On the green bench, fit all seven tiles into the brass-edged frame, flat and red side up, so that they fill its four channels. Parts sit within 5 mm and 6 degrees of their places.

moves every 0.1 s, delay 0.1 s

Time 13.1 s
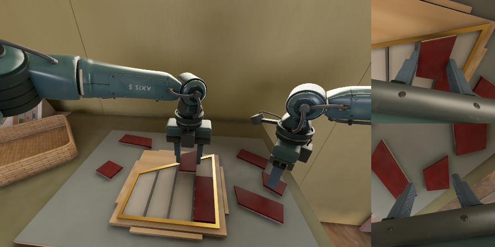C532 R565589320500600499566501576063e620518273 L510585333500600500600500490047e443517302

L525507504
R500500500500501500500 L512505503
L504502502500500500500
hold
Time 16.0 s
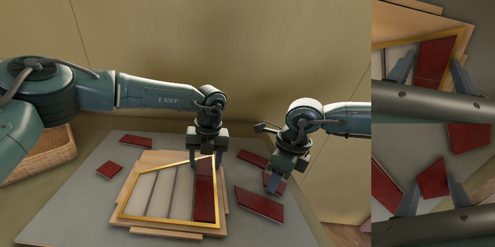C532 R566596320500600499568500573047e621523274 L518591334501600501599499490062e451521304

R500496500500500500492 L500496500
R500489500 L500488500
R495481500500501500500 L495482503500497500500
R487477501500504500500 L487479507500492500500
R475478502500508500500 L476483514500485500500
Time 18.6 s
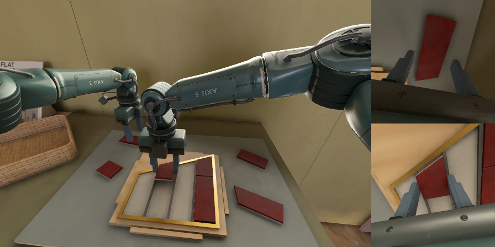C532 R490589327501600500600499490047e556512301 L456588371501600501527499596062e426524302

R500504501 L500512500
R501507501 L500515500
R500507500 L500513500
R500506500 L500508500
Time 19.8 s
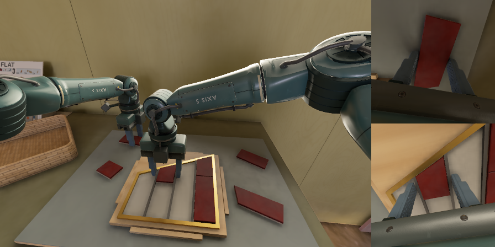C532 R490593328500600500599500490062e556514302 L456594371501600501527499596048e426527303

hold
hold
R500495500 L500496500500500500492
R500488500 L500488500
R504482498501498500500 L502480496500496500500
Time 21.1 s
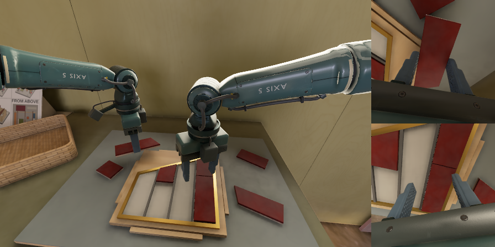C532 R519584317500600500589500545062e590509293 L464583343500600501447499585048e414507290

R553503482499470499500 L517501450500456500500e492487487
R549506483499472499500 L515503453499459500500e496489490
R544508485500475500500 L513506457499462500500e498493494
R533508488500481499500 L510507468500471500500
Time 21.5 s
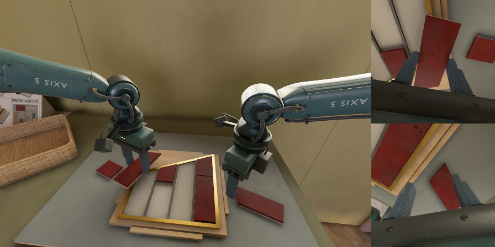C532 R538586310500600500565500576062e607513285 L471584324500600501409499542048e411503286

R523508492500487499500 L507506479500480500500
R512507496500493499500 L504504489499489500500
L502501496
R501500500499499500500
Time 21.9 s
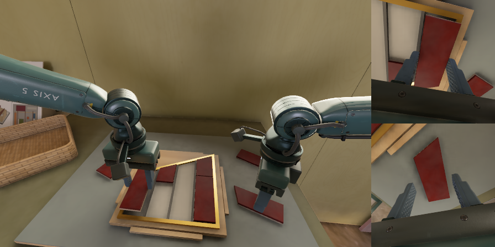C532 R549589306500600500547500588062e616518277 L474587314500600501401500511048e412501285

hold
R500500500 L500499500
hold
hold
hold
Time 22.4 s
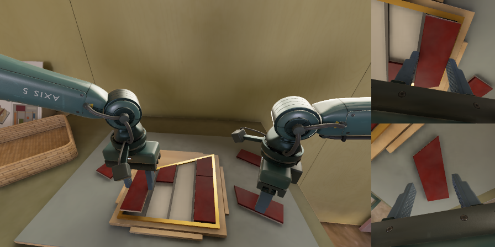C532 R549589306500600499546501589062e617519277 L474587314500600500401500510048e413501285

R500506500 L500502500
R500512499 L500505500
R500514499 L501507500
R500512500 L501507500
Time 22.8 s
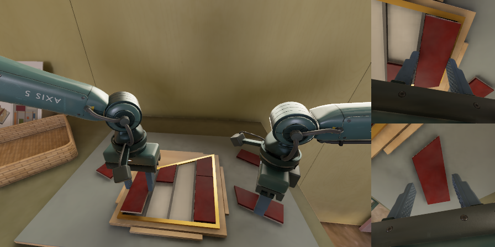C532 R549593306500600499546501589062e617520278 L474589314500600500401500510048e413501285

R500508500 L500506499501500500500
R500504500 L500504499
L500501500
hold
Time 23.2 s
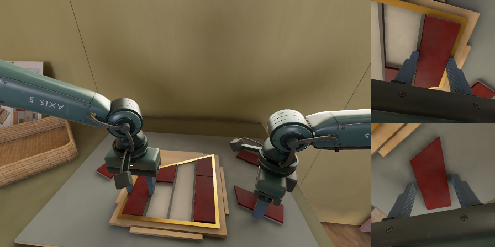C532 R549596306500600499546501589062e616521279 L474592314500600501401500510048e413502286

R500500500
hold
R500500500501500500478 L500500500500500500515
hold
hold
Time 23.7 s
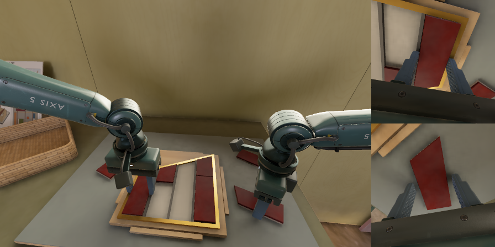C532 R549596306500600500546500589059e616521279 L474591314500600501401500510052e413502286

hold
hold
hold
R500499500500500500492 L500499500
R500492500 L500493500
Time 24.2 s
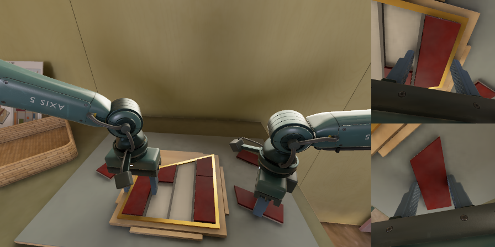C532 R549596306500600500546500589048e616521279 L474591314500600501401499510063e413502286

R498484500500501500500e498490497 L499485501500499500500
R492478502500506500500 L494480504500493500500
R484476506499512500500 L487481509500485500500e487500491
R473481512499520500500 L476488517500474500500e479511494
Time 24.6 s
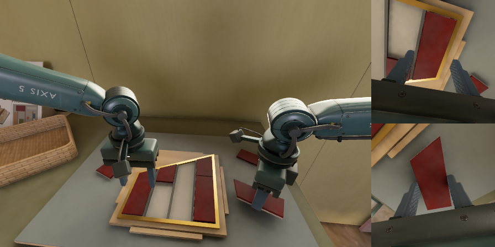C532 R547589307500600500552500585047e615518279 L472585315500600501400500503063e412500284

R464489516500527500500 L468497522499464500500e475517496
R456495518501532500500 L462502526500457499500e474522496
R451499520500536501500 L459505528500454500500e475524496
R450501521500537501500 L461507526500457500500e481520496
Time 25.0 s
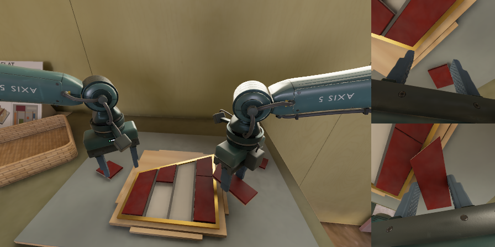C532 R530585314501600500583500556047e601511288 L458583325500600501415501448063e401507282

R451503520500536500500 L467509523500463500500e486518498
R455505518500534500500 L477509516501474500500e490516500
R462507516501529500500 L486508510501484500500e494510500
R474507511501520500500 L494504504500493501500e499504501
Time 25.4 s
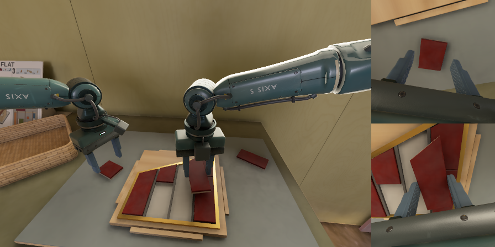C532 R510587323501600499600499506047e579509297 L445587334501600501449501414063e395516280

R485506507500512501500 L498501501500498501500
R493504504500506501500
hold
hold
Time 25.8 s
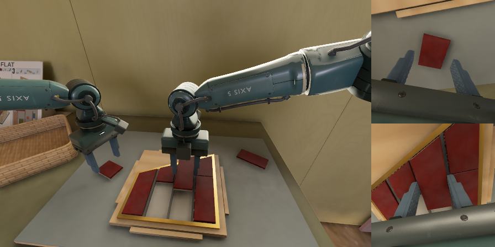C532 R504589326500600500599500490047e570510299 L444588335500600501453501412063e394517281

hold
hold
R500501500 L501506500
R500504499 L501512500
R500507499 L500514500
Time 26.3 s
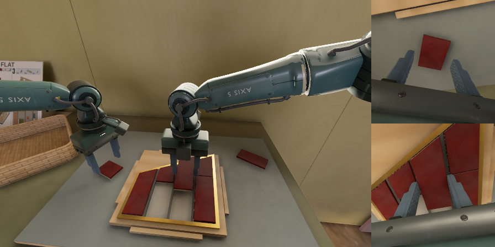C532 R504589326500600500599500490047e570510300 L444589335500600501453501412063e394517281

R500507500 L500512500
R500504500 L501508499
R500502500 L501504500
hold
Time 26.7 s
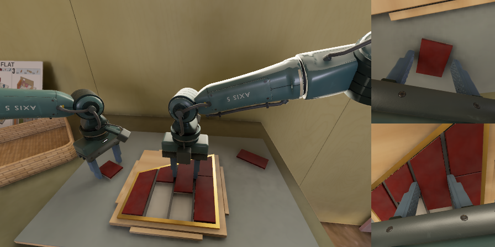C532 R504592326500600500600500490047e569511300 L444594335500600501453501412063e394519282

L500501500
hold
hold
R500500500500500500515 L500499500500500500478
